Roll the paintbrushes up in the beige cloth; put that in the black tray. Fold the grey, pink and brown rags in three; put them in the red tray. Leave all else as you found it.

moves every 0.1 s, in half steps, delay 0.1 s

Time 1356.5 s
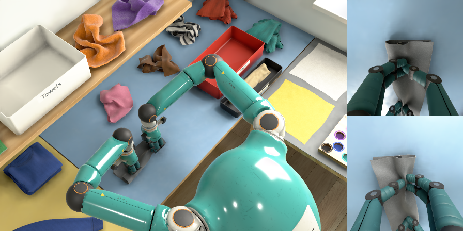C555 R464897495501600499575498434001t500491644i512510645m488509646e525819534 L442898469501600499425501566000t500504643i512495645m488495645e416817403

Rt500493502i500505501m500505501 L498496501t500508503i500494502m500494502
R500500500t500493502i500506502m500507501 L498496501t500507502i500494502
Rt500495501i500506502m500507501 L498496501t500505501i500495501m500496501
R500500500t500495501i500507502m500507501 L499496503i500498500
Rt500495500i500506500m500503500 L499496503t500502500i500498500m500498500
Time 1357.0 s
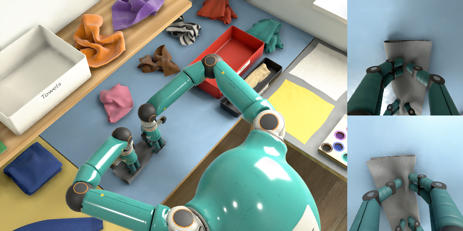C555 R464897496501600499575498434016t500483645i512516647m488517647e525819534 L442897469501600499425501566007t500513646i512488647m488489647e416817403

R498498501t500493500i500509500m500503500 Lt500504500i500497500m500496500
Ri500506500m500501500 L498498501t500502500i500498500m500498500
R500496500t500492500i500507500m500506500 L498498501t500509500i500491500m500490500
R500496500t500497500i500501500m500504500 Lt500502500i500498500m500498500
Rt500496500i500503500m500507500 L500498500t500509500i500491500m500491500
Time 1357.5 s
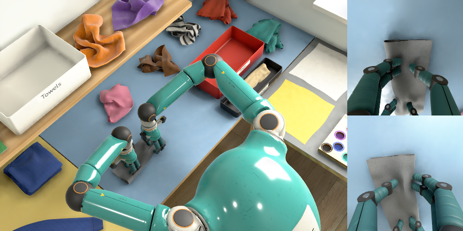C555 R464896496501600499575498434033t500474645i512525647m488523647e525819534 L441896469501600499425501566020t500519646i512482647m488482647e416816403

R498498501 Lt500509500i500491500m500491500
hold
hold
hold
hold
hold
